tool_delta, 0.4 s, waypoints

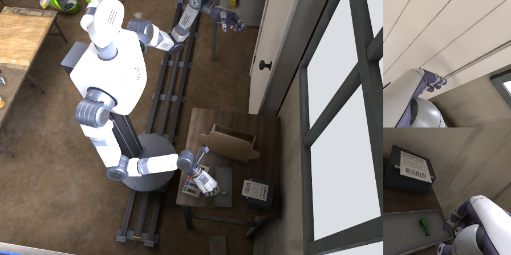R 62 1368 397, 25 97 -9, 66 -23 -71, 10, tips 15 29 124, 16 65 126, 6 43 74, -10 40 66, -21 39 59. L 167 984 1038, 38 21 -90, -84 -32 -43, 96, tips 15 12 123, 21 -106 124, 4 -106 125, -13 -107 122, -28 -104 102. Base. Camera 1435, -3 88 47, 100 3 0

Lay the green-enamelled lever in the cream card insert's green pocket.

R513520513514489567499t500500500i500500500m500500500r500500500l500500500 L499500501 B500500500
